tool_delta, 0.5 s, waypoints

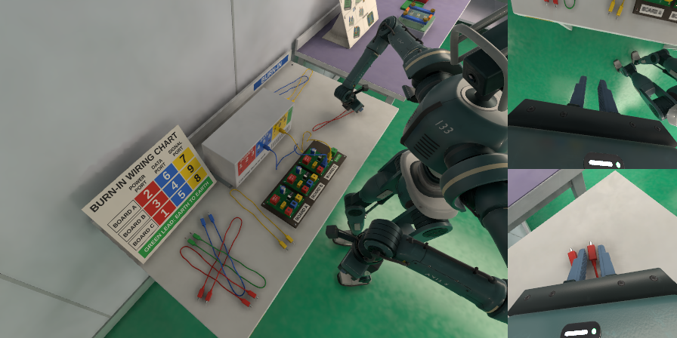R 539 1034 1095, 62 71 32, 46 0 -89, 22. L 248 765 227, -7 100 5, 65 1 76, 22. Base. Camera 1055, 1 82 57, 100 -1 0

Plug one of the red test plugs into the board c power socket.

R498500502499499500478 L500500500 B500500500
